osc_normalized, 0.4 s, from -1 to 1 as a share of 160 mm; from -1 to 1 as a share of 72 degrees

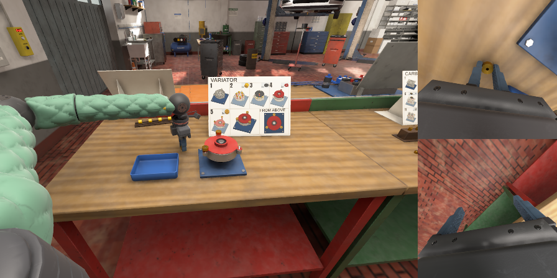R 660 -559 224, 0 0 -100, 0 100 0, 110. L 679 508 15, 0 0 -100, -57 -82 0, 24. Head 31 32. Camera 137 45 502, 72 43 -54, 51 -86 0

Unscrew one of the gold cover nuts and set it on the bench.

[-0.001, -0.002, 0.000, 0.000, 0.000, 0.000, -1.00, 0.003, -0.005, 0.028, -0.005, -0.002, -0.029, 0.36, 0.000, 0.000]
